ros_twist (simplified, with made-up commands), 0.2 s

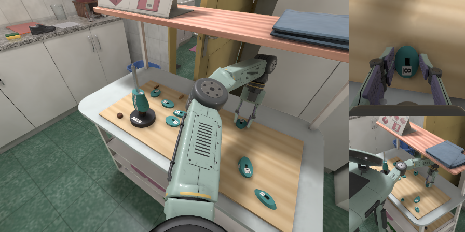R 784 -169 39, -40 9 -91, 23 97 0, 44. Base. Head 13 44. Camera 236 18 537, 71 16 -69, 22 -97 0

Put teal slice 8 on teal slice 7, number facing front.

twist: {linear: {x: -0.012, y: 0.007, z: 0.079}, angular: {x: 0.00, y: 0.01, z: -0.09}}
gripper: {position: 0.038}
cmd_vel: {linear: {x: 0.000, y: 0.000}, angular: {z: 0.00}}
head: {pan: 0.00, tilt: 0.00}
